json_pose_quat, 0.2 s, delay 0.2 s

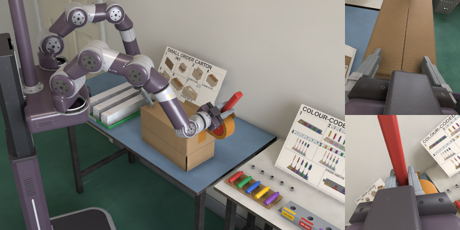R 632 -372 1108, 95 32 -1, 27 -81 -53, 26. L 492 16 964, 25 -77 -59, -95 -31 0, 94. Base. Camera -119 -1647 2014, 32 78 -54, 93 -37 0
{"right": {"position": [0.632, -0.372, 1.108], "rotation": [0.300, -0.706, 0.081, -0.636], "gripper": 0.026}, "left": {"position": [0.492, 0.016, 0.964], "rotation": [0.266, 0.721, -0.522, 0.369], "gripper": 0.094}, "base": [0.000, 0.000, 0.000]}

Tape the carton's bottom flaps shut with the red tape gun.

{"right": {"position": [0.623, -0.340, 1.113], "rotation": [0.250, -0.709, 0.024, -0.659], "gripper": 0.000}, "left": {"position": [0.490, 0.015, 0.956], "rotation": [0.262, 0.725, -0.525, 0.361]}}
